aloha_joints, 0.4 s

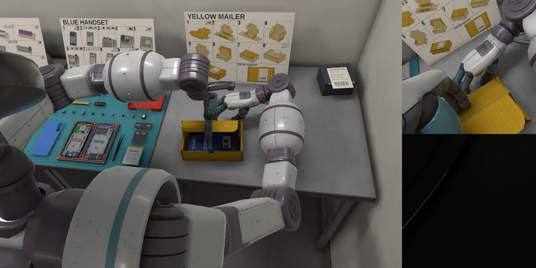R joints 50 28 -11 71 97 -98 -86, 687 -231 37, -6 50 -87, -10 86 50, 39, tips 21 28 153, 30 88 155, 6 88 154. L joints 93 9 -82 103 57 -100 93, 563 -209 167, -35 -3 -93, -93 -7 35, 83, tips 22 -4 153, 30 -106 154, 6 -110 154. Torso joints 496. Base. Camera -84 -364 986, 58 17 -79, 16 -98 -10
[1.619, 0.152, -1.436, 1.789, 0.999, -1.739, 1.626, 0.70, 0.022, -0.004, 0.153, 0.030, -0.106, 0.154, 0.006, -0.110, 0.154, 0.874, 0.480, -0.199, 1.233, 1.701, -1.718, -1.496, 0.33, 0.021, 0.028, 0.153, 0.030, 0.088, 0.155, 0.006, 0.088, 0.154, 0.496, 0.000, 0.000, 0.000]

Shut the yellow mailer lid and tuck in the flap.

[1.633, 0.153, -1.432, 1.789, 1.050, -1.740, 1.631, 0.69, 0.022, -0.004, 0.153, 0.030, -0.105, 0.154, 0.006, -0.109, 0.154, 0.873, 0.482, -0.198, 1.239, 1.702, -1.718, -1.492, 0.33, 0.022, 0.029, 0.153, 0.030, 0.088, 0.155, 0.006, 0.088, 0.154, 0.496, 0.000, 0.000, 0.000]
